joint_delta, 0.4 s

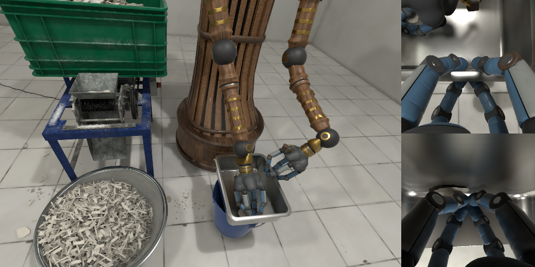R joints -49 20 54 35 53 4 -117, 716 -28 294, 76 9 -64, 37 76 54, 6, tips 0 -13 179, 13 0 179, 0 13 179, -13 0 179. L joints -6 7 11 65 36 -78 30, 551 100 349, -1 -59 -80, -71 -56 42, 16, tips 0 21 178, 16 2 178, -2 -15 178, -15 -3 177. Torso joints 209. Camera 1046 -386 1088, -71 18 -68, 15 98 10

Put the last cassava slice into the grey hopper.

R472519587493464539519499t500501500i499500500m500499500r501500500 L501500501499503499497485t500498499i495498498m502503499r503502499
